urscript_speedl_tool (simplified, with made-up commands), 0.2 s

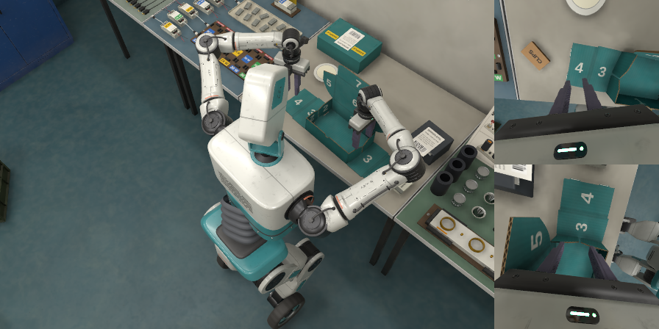R 300 1476 964, 2 100 0, -75 2 -66, 62. L 53 1464 1210, 1 100 -7, 86 -5 -50, 30. Base. Camera 1556, -8 86 51, 100 9 0

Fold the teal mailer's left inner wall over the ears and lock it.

right: speedl(in_tool([0.000, 0.000, 0.000, 0.00, 0.00, 0.00]), a=5)
right: rq_move(134)
left: speedl(in_tool([0.078, -0.106, 0.072, 0.12, 0.14, 0.73]), a=5)
left: rq_move(196)
set_base([0.000, 0.000, 0.00])
